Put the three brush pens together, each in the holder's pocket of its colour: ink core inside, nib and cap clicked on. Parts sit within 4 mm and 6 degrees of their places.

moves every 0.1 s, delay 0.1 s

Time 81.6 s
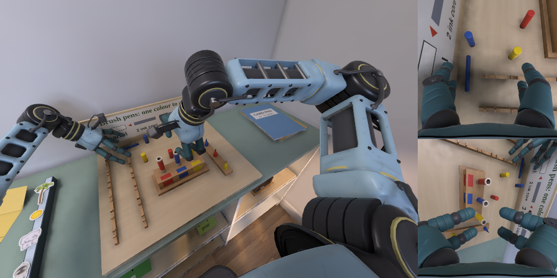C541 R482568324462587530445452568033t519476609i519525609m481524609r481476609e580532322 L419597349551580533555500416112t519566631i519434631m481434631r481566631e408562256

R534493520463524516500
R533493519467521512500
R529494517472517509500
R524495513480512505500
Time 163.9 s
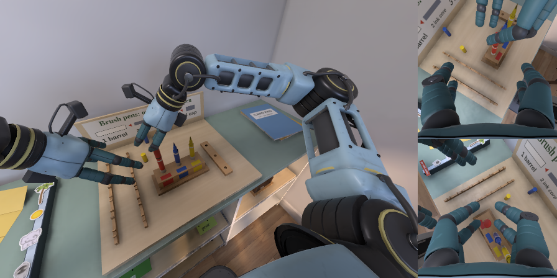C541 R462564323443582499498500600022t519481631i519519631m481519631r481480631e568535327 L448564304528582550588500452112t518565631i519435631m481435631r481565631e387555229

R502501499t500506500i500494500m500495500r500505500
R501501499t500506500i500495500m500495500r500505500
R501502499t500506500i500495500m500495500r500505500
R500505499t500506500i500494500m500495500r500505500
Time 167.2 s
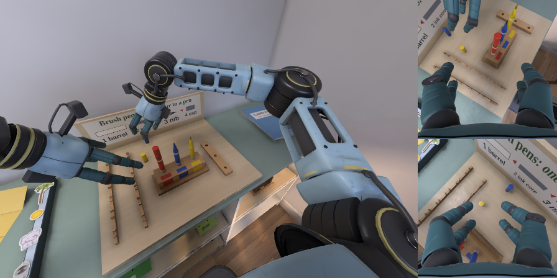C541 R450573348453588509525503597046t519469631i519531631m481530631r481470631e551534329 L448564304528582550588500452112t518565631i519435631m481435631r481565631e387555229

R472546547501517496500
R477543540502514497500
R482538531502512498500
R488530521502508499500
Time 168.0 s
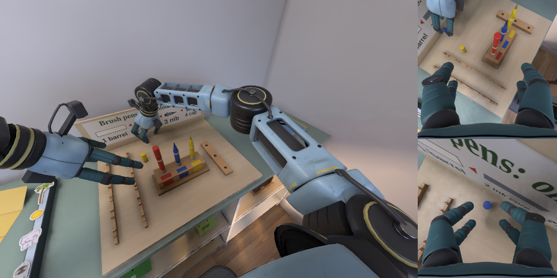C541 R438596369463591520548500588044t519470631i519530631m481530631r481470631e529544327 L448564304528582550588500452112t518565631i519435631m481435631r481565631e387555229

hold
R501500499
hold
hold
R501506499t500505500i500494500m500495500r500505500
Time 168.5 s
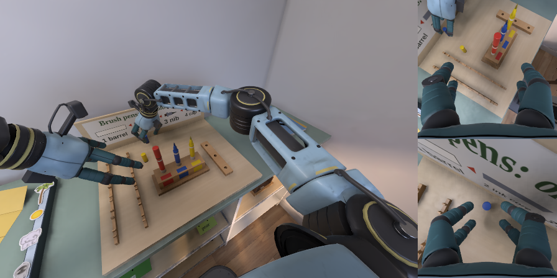C541 R438597369463591521549500587044t519470631i519530631m481530631r481470631e529544327 L448564304528582550588500452112t518565631i519435631m481435631r481565631e387555229

R501512498
R501518498t500505500i500494500m500495500r500505500
R501518498t500505500i500494500m500495500r500505500
R501515498t500506500i500494500m500495500r500505500
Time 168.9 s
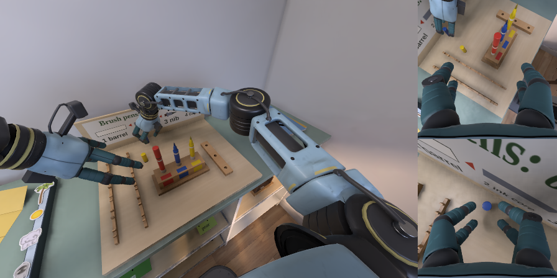C541 R438600369463591521549500587035t519474631i519525632m481526631r481474631e529545327 L448564304528582550588500452112t518565631i519435631m481435631r481565631e387555229

R501511498t500506500i500494500m500495500r500505500
R501506499t500506500i500494500m500495500r500505500
Rt500506500i500494500m500495500r500505500
Rt500506500i500494500m500495500r500505500
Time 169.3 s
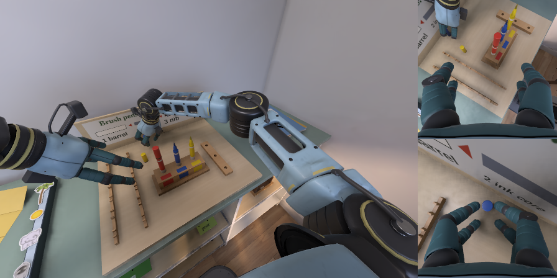C541 R438604369463591521549500587021t519481631i519519631m481520631r481480631e529547327 L448564304528582550588500452112t518565631i519435631m481435631r481565631e387555229

Rt500506500i500494500m500495500r500505500
Rt500501500i500499500m500495500r500505500
Rt500500499i500499499m500495500r500505500
Rm500495500r500505500
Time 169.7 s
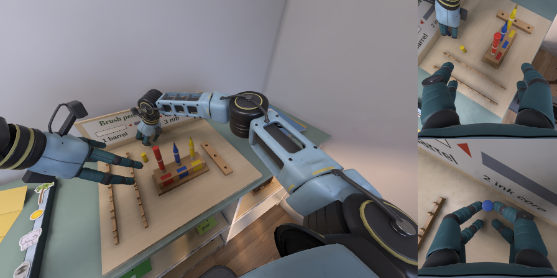C541 R438604369463591521549500587014t519485632i519516632m481515631r481485631e529547328 L448564304528582550588500452112t518565631i519435631m481435631r481565631e387555229

Rm500495500r500505500
Rm500495500r500505500
Rm500495500r500505500
Rm500495500r500505500
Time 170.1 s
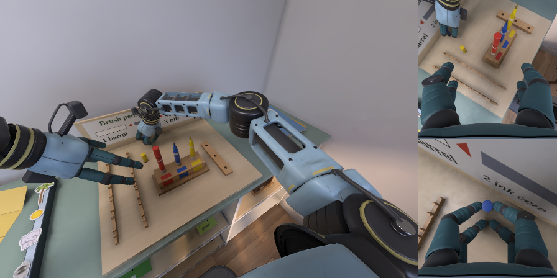C541 R438604369463591521549500587015t519484631i519516632m481509631r481491631e529547327 L448564304528582550588500452112t518565631i519435631m481435631r481565631e387555229

Rt500503499i500494498m500497498r500504498
Rt500506498i500489496m500492496r500508496
Rt500509496i500485494m500488493r500512493
Rt500509497m500489494r500511494
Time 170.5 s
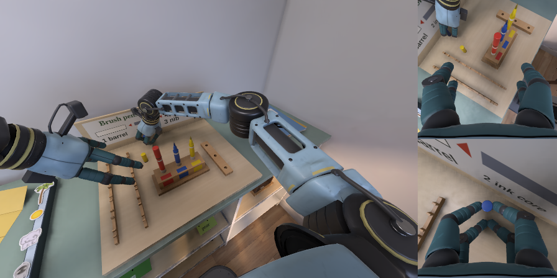C541 R438604369463591521549500587013t519485631i519515631m481507631r481494631e529547327 L448564304528582550588500452112t518565631i519435631m481435631r481565631e387555229

R501497499
R501494499m500489495
R501488499
R502481498
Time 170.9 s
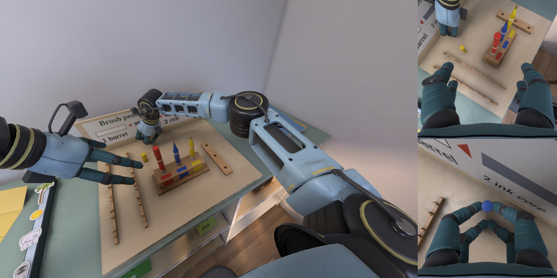C541 R438604369463591521549500587012t519486631i519514631m481506630r481495630e529547327 L448564304528582550588500452112t518565631i519435631m481435631r481565631e387555229

R508469493
R517457486
R528449477e535469504
R537445468
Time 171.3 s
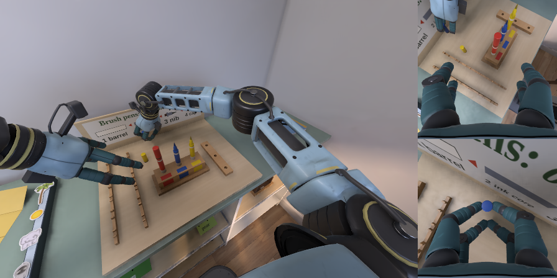C541 R439596367463590521549500587012t519486631i519514631m481506630r481495630e532543328 L448564304528582550588500452112t518565631i519435631m481435631r481565631e387555228

R544446462499500500500
R549449458
R552454456
R554457454
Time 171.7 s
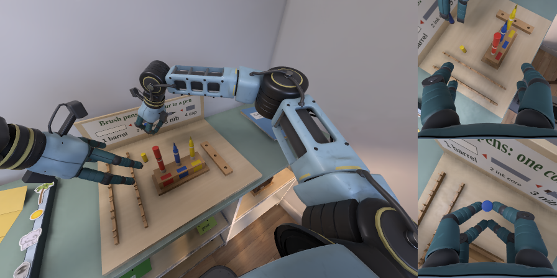C541 R451579357462590521549500587012t519486631i519514631m481506630r481495630e547533329 L448564304528582550588500452112t518565631i519435631m481435631r481565631e387555229

R555461452
R556465450e552488487
R556472450
R555478451
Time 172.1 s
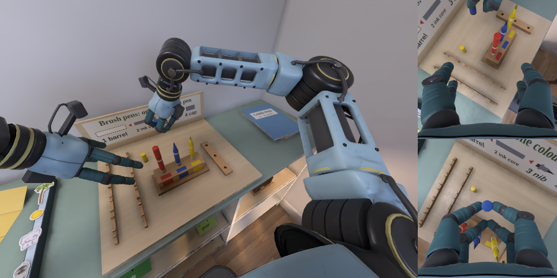C541 R467566343462590521549500587012t519486631i519514631m481506630r481495630e564528326 L448564304528582550588500452112t518565631i519435631m481435631r481565631e387555229

R549487456
R541495463
R528504473
R516508483
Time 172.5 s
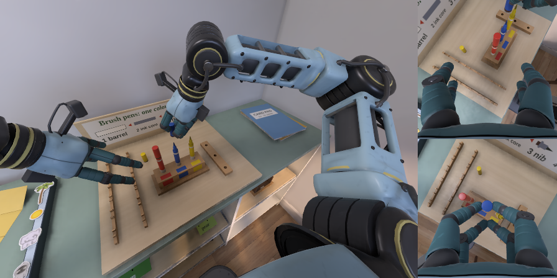C542 R480561328462590521548500588012t519486631i519514631m481506630r481495630e576529320 L447564301528582550588500452112t518565631i519435631m481435631r481565631e385556225

R507508491
R502506496
hold
hold
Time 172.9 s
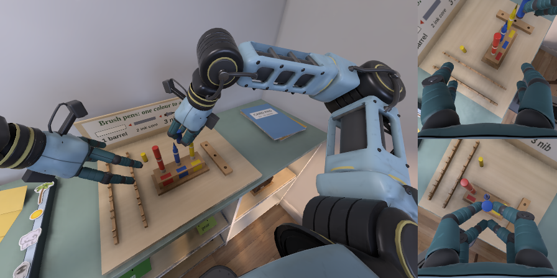C541 R487563325463590521549500587012t519486631i519514631m481506630r481495630e582530321 L448563304528582550588500452112t518565631i519435631m481435631r481565631e386555229

hold
hold
R492501503
R485502507
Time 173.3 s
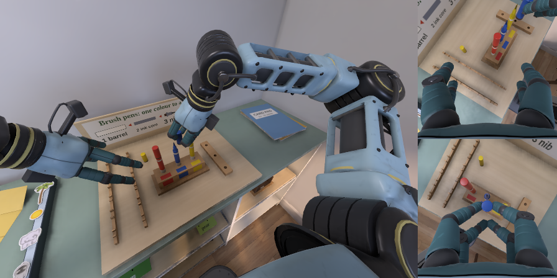C541 R487563325463591520549500587012t519486631i519514631m481506630r481495630e582530321 L448563304528582550588500452112t518565631i519435631m481435631r481565631e386555229

R482503508
R485504507
R491507504e493497502
R496511501
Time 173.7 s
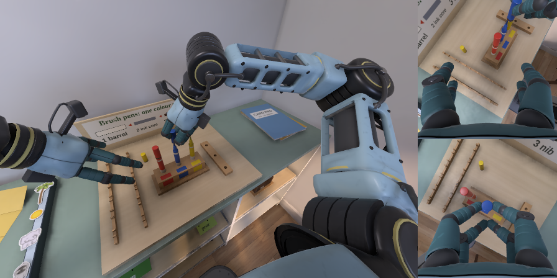C541 R482564327463591520549500587012t519486631i519514631m481506630r481495630e577529322 L448563304528582550588500452112t518565631i519435631m481435631r481565631e387555229

R499516499
R500520499
R500521499
R501519499
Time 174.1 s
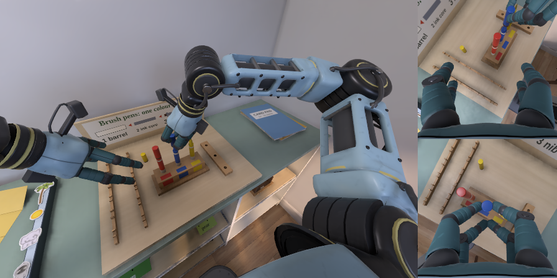C541 R481570328463591520549500587012t519486631i519514631m481506630r481495630e577530323 L448564304528582550588500452112t518565631i519435631m481435631r481565631e386555229

R501513499
hold
hold
R500500498
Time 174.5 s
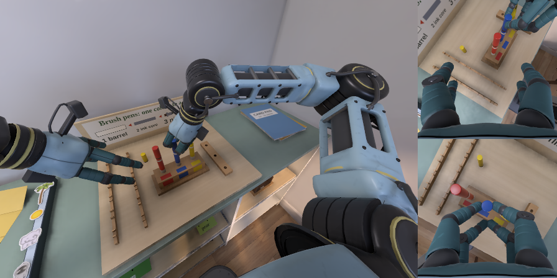C541 R481574328463591520549500587012t519486631i519514631m481506630r481495630e577532323 L448564304528582550588500452112t518565631i519435631m481435631r481565631e386555229

hold
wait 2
Rt500506497i500490496m500492496r500508496
Rt500502499i500497499m500497499r500503499
R500499499t500499500i500501500m500501500r500499500
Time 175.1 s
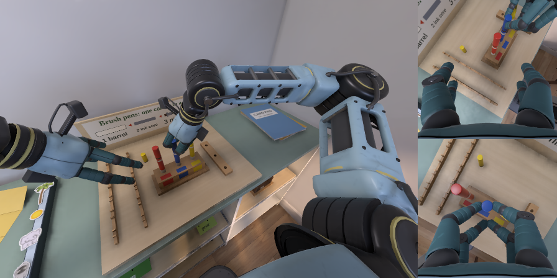C541 R481574328463591520549500587012t519486630i519514631m481506630r481494630e577532323 L448564304528582550588500452112t518565631i519435631m481435631r481565631e386555229

Rt500497500i500503500m500503500r500497500
Rt500495500i500505500m500505500r500495500
Rt500493500i500507500m500511500r500488500
Rt500496501i500503500m500511501
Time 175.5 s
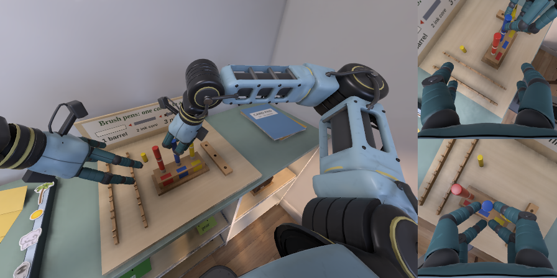C541 R481574328463591520549500587020t519481630i519518631m481510630r481491630e577532323 L448564304528582550588500452112t518565631i519435631m481435631r481565631e386555229

Rt500500501
Rr500496500
Rm500502500
R501498499
R501493499
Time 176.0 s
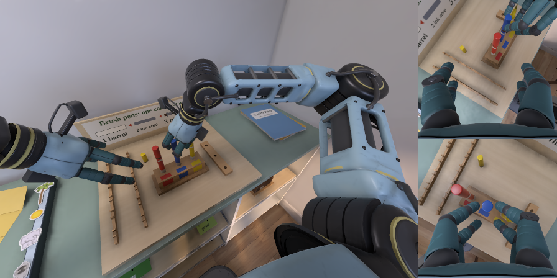C541 R481574328463591520549500587024t519480631i519521631m481519631r481481631e577532323 L448564304528582550588500452112t518565631i519435631m481435631r481565631e386555229

R501487499
R500484499
R500485499
R500489499
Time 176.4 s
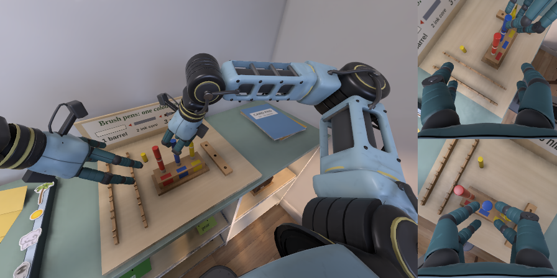C541 R481571328463591520549500587024t519480631i519521631m481520631r481481631e577531323 L448564304528582550588500452112t518565631i519435631m481435631r481565631e386555229

hold
hold
hold
hold
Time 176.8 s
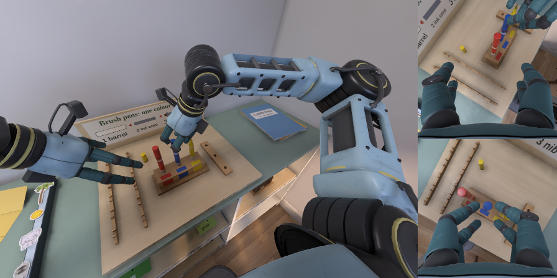C541 R481568328463591520549500587024t519480631i519521631m481520631r481481631e577530323 L448564304528582550588500452112t518565631i519435631m481435631r481565631e386555229

Rt500506500i500495500m500495500r500504501
R501499499
Rt500506499i500495500m500495500r500504500
Rt500506500i500495500m500495500r500506500
Rt500506500i500495500m500495500r500506500
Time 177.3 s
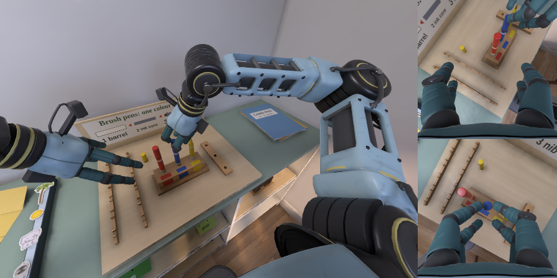C541 R481568328463591520549500587014t519486631i519516631m481516631r481484631e577530323 L448564304528582550588500452112t518565631i519435631m481435631r481565631e386555229

Rt500505500i500495500m500495500r500506500
Rt500506500i500495500m500495500r500506500
Rt500505500i500495500m500495500r500506500
R501500499i500495500m500495500r500506500
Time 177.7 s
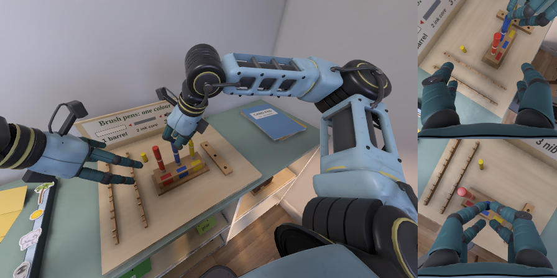C541 R481568328463591520549500587002t519492631i519511631m481510631r481490631e577530323 L448564304528582550588500452112t518565631i519435631m481435631r481565631e386555229

Ri500495500m500495500
R501501499t500504498i500495498m500495498r500505498
R500501499i500495497r500505497
R500502499i500495498
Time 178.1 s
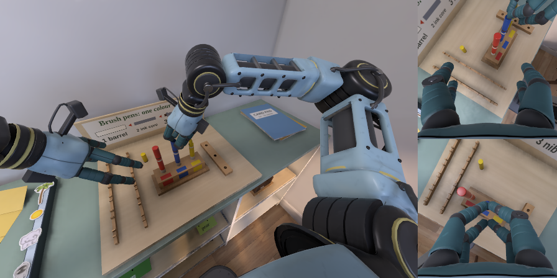C541 R481568328463591520549500587000t519495632i519508632m481507632r481494632e577530323 L448564304528582550588500452112t518565631i519435631m481435631r481565631e386555229

R500505499t500504498i500494497m500494497r500506497
R500508499
R500510499m500494498
R500513500t500506498i500490496m500491496r500509496
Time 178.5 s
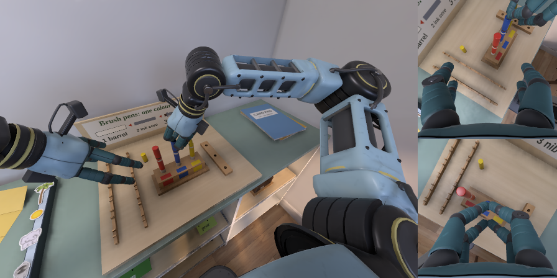C541 R481569328463590521549500587000t519496631i519508631m481507631r481494631e577530323 L448563304528582550588500452112t518565631i519435631m481435631r481565631e386555229

R499514500
R499515501
hold
R500514501
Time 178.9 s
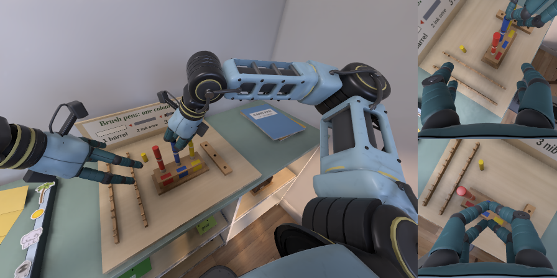C542 R479570325461590522548500588000t519497630i519509631m481506631r481494631e576532322 L446564301527582550588500452112t518565631i519435631m481435631r481565631e385556226

R500509501r500510496
R501503501t498504499i500487495m500490495r500511495
R501498500t498505499i500485494m500488495r500512495
R501495500t498506498i500484493m500487494r500513494
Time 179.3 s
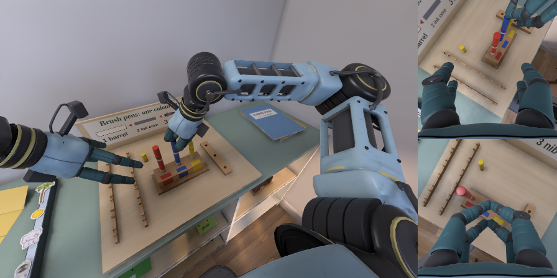C542 R479571326461590521548500588000t520499629i519510632m481506631r481495631e576532322 L446564302527582550588500452112t518565631i519435631m481435631r481565631e385556226

R501495499t499507497i500484493r500514493
Rt499506497r500513494
Ri500486494m500488494
hold
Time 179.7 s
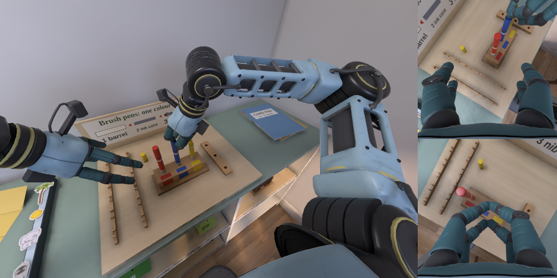C541 R481569328463591520549500587000t519498630i519509631m481506631r481495631e577531323 L448563304528582550588500452112t518565631i519435631m481435631r481565631e387555229

R500499499i500486494
hold
hold
Rt500504498i500491496m500492496r500508496
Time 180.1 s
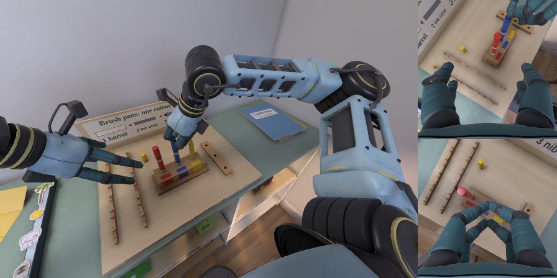C541 R481569328463591520549500587000t519497631i519509632m481506631r481495631e577530323 L448563304528582550588500452112t518565631i519435631m481435631r481565631e386555229

Rt500501499i500494498m500496498r500504498
Rt500501499i500495498
hold
R501496499t500500499i500496498m500498498r500502498
R502489498t500490501i500506500m500508500r500492500e500494497
R499478499t500478501i500518500m500519500r500479500e497490497
R491466502501500501500t500475500i500522500m500523500r500476500e490485498
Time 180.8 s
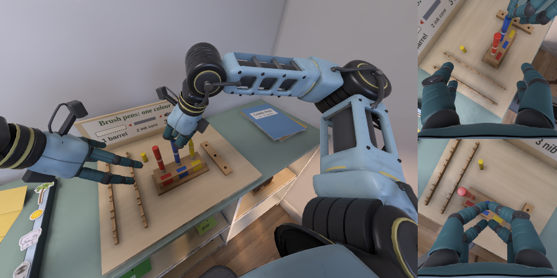C541 R482568328463591520549500587000t519494631i519509631m481508631r481493631e577530323 L448563304528582550588500452112t518565631i519435631m481435631r481565631e386555229

R477466508502500503500e479484501
R458482515503500505500t500492499
R443503521504500506500t500498500m500504500
R436522524504500507500m500501500 L500500499
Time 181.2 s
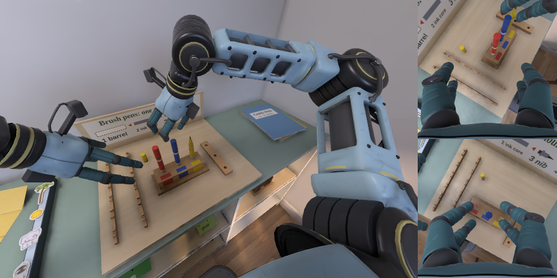C542 R472559328460589522548500588044t519469631i519530631m481530631r481470631e570526321 L447564301527582550588500452112t518565631i519435631m481435631r481565631e385556225

R435534525504500507500i500500499r500501500
R438542524504500507500m500499500r500501500
R443548522504499507500
R449552520504500506500e459519507
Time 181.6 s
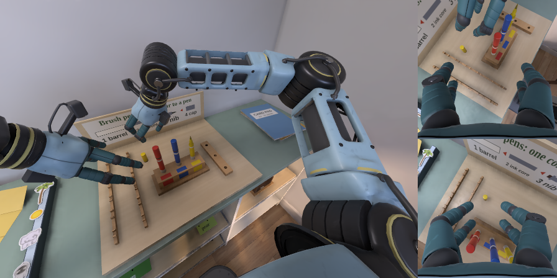C541 R454568339455586525549500587044t519469631i519530631m481530631r481470631e557527326 L448563304528582550588500452112t518565631i519435631m481435631r481565631e387555229

R457553516503499505500
R468550513503500504500i500500501
R478543508
R488533505
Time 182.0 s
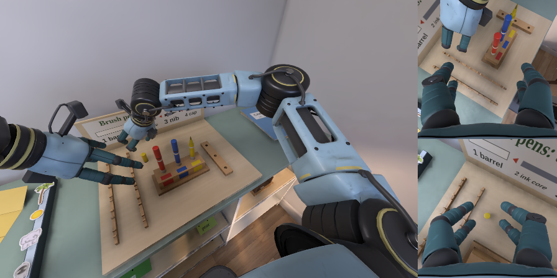C541 R440584344452583527549500587044t519469631i519530631m481530631r481470631e545533328 L448564304528582550588500452112t518565631i519435631m481435631r481565631e387555229

R494522502
R498513500
R499506500
R500503500
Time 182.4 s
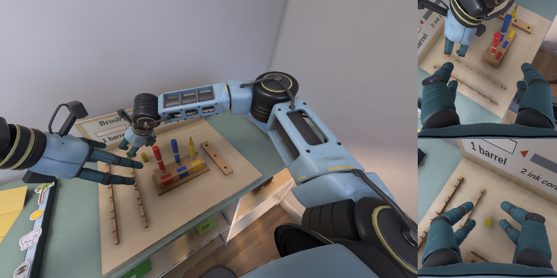C541 R438592345451582528549500587044t519469631i519530631m481530631r481470631e541537329 L448564304528582550588500452112t518565631i519435631m481435631r481565631e387555229

hold
hold
hold
R501506499500500501500t500505500i500495500m500495500r500505500
R502512499i500494500
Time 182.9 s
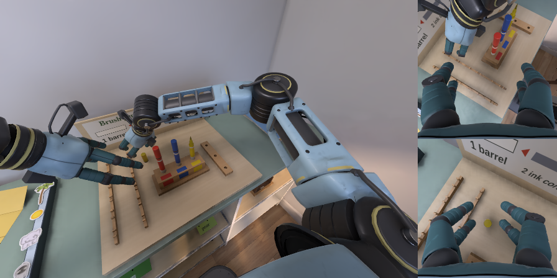C541 R438592345451582528549500587044t519469631i519530631m481530631r481470631e541537329 L448564304528582550588500452112t518565631i519435631m481435631r481565631e387555229

R502517499t500505500m500495500r500505500
R502518500t500505500i500494500m500495500r500505500
R501515499t500505500i500494500m500495500r500505500
R501512499t500505500i500494500m500495500r500505500
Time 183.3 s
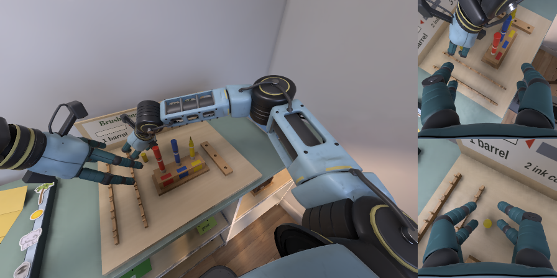C541 R438597346450582528549500587033t519475631i519524631m481525631r481475631e541539330 L448564304528582550588500452112t518565631i519435631m481435631r481565631e387555229

Rt500505500i500494500m500495500r500505500
Rt500505500i500494500m500495500r500505500
Rt500505500i500494500m500495500r500505500
Rt500505500i500494500m500495500r500505500
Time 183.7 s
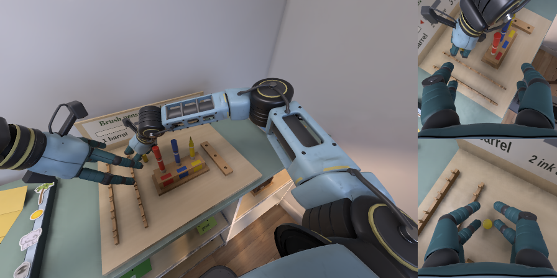C541 R438600345450582528549500587019t519482631i519517631m481519631r481481631e541541330 L448564304528582550588500452112t518565631i519435631m481435631r481565631e387555229

Rt500505500i500494500m500495500r500505500
Rt500505500i500494500m500495500r500505500
Rt500505500i500494500m500501500r500500499
Rt500505500i500494500m500501500
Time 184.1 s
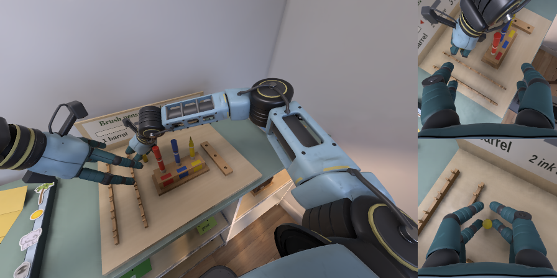C541 R438600345450582528549500587007t519488631i519511631m481515632r481485632e541541330 L448564304528582550588500452112t518565631i519435631m481435631r481565631e387555229

Rt500505500i500495500
Rt500505500
Rt500502499i500495498m500494498r500505499
Rt500502498i500495497m500493498
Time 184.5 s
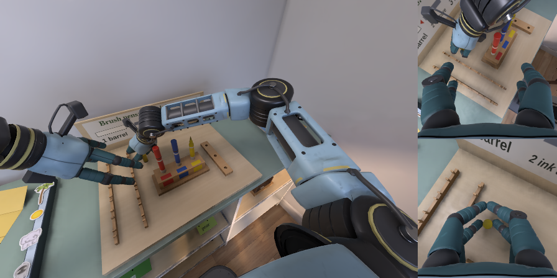C541 R438600345450582528549500587000t519493632i519506632m481517632r481484631e541541330 L448564304528582550588500452112t518565631i519435631m481435631r481565631e387555229

Rr500505499
hold
hold
R501497499
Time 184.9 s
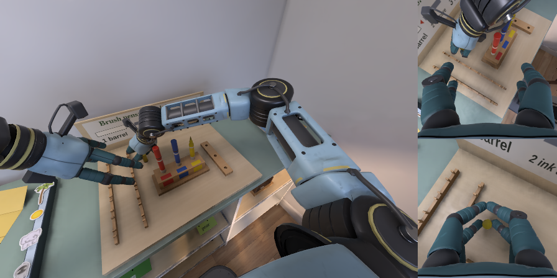C541 R438600345450582528549500587000t519492631i519505631m481515631r481485631e541541330 L448564304528582550588500452112t518565631i519435631m481435631r481565631e387555229

R501494499
R501488499
R502479499
R509464498
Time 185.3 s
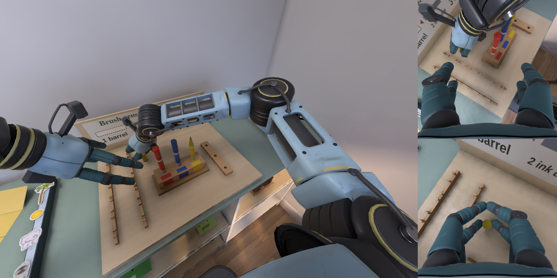C541 R438598345450582528549500587000t519492631i519505631m481515631r481485631e541540330 L448564304528582550588500452112t518565631i519435631m481435631r481565631e387555229

R518449496e520478497
R530437494e532473495
R541431491
R551430489
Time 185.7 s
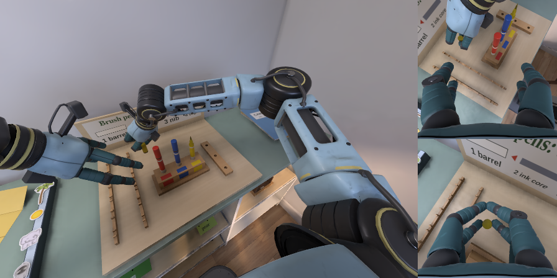C541 R444583344450582528549500587000t519492631i519505631m481515631r481485631e546534329 L448564304528582550588500452112t518565631i519435631m481435631r481565631e387555229

R559433488
R566439487
R571447486
R575459485t500502499
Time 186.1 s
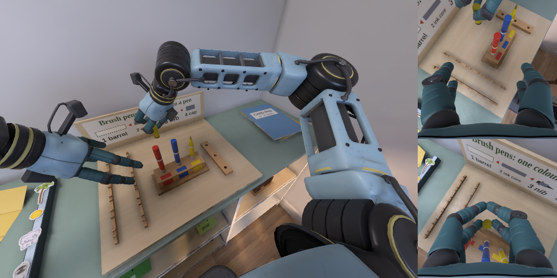C541 R459564342449581528549500587000t519492631i519505631m481515631r481485631e563528326 L448563304528582550588500452112t518565631i519435631m481435631r481565631e387555229

R575473485
R568491487
R556506490
R537515494e534518486
